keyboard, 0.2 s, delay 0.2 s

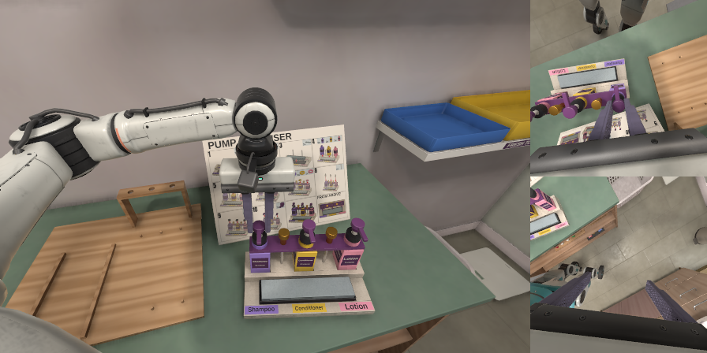R 470 194 -62, 0 100 0, 90 0 -44, 128. L -13 392 330, 0 100 1, -100 0 -3, 26. Base. Head 26 38. Camera 582, 0 61 79, 100 0 0

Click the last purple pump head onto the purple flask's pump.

L> r16 x14
